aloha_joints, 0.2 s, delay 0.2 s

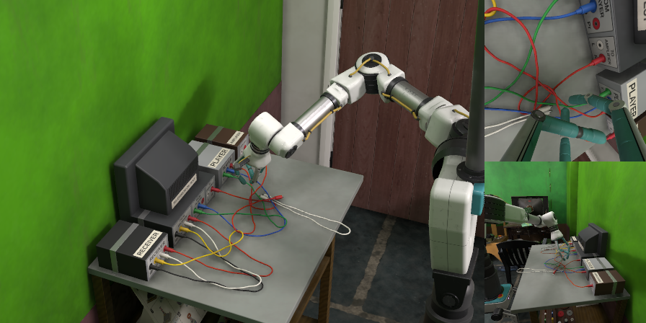R joints 104 39 -114 107 68 -80 124, 678 -232 79, 30 -28 -91, 54 -74 40, 40, tips 0 53 154, 11 7 200, -12 6 200. Torso joints 292. Base. Camera -83 1517 1454, 34 -76 -56, -92 -40 -1
[1.813, 0.688, -1.983, 1.863, 1.190, -1.396, 2.169, 0.23, 0.000, 0.053, 0.154, 0.011, 0.007, 0.200, -0.012, 0.006, 0.200, 0.292, 0.000, 0.000, 0.000]

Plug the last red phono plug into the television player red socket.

[1.797, 0.658, -1.932, 1.800, 1.319, -1.507, 2.420, 0.23, 0.000, 0.053, 0.154, 0.012, 0.007, 0.200, -0.012, 0.006, 0.200, 0.292, 0.000, 0.000, 0.000]
